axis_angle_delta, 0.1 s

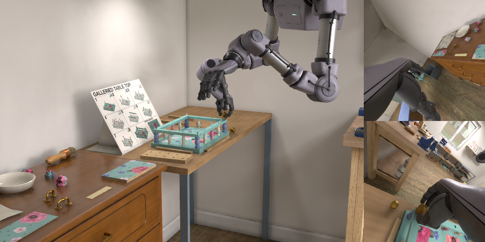R 222 -368 112, 0 0 -100, -63 78 0, 28, tips 15 26 125, 22 69 125, 5 68 125, -11 40 66, -27 38 60. L 466 288 315, 12 34 -93, -88 -40 -26, 96, tips 15 12 123, 26 -105 124, 5 -106 125, -16 -106 122, -40 -102 103. Base. Camera 910 1766 604, -21 -95 -23, -98 22 -1

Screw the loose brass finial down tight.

right position: 0.0 0.0 0.0; rotation: -0.44 0.73 -0.52 0.1; gripper: 1.8; thumb: 0.0 0.6 -0.1; index: 0.0 -0.4 0.0; middle: 0.0 -0.5 -0.1; ring: 0.0 0.0 0.0; little: 0.0 0.0 0.0
left position: 0.0 0.0 0.0
base: 0.0 0.0 0.0
